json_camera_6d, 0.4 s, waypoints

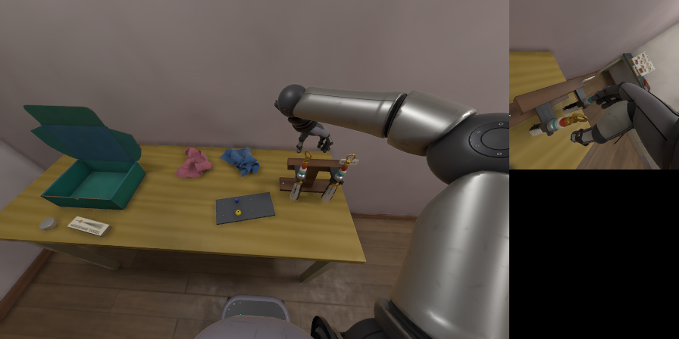R 178 -69 545, 0 65 76, 97 -19 17, 62, tips 13 3 105, 17 75 105, 4 80 105, -10 80 102. Base. Camera 693, 0 -65 -76
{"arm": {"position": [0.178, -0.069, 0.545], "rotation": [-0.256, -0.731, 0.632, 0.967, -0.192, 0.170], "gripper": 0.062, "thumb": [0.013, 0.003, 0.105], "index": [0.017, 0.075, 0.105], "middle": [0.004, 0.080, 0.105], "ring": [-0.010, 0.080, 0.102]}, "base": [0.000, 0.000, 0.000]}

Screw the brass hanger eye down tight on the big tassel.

{"arm": {"position": [0.176, -0.065, 0.546], "rotation": [-0.934, -0.271, 0.232, 0.357, -0.707, 0.610], "gripper": 0.028, "thumb": [0.013, 0.021, 0.105], "index": [0.017, 0.058, 0.105], "middle": [0.004, 0.061, 0.105], "ring": [-0.010, 0.062, 0.102]}, "base": [0.000, 0.000, -0.001]}
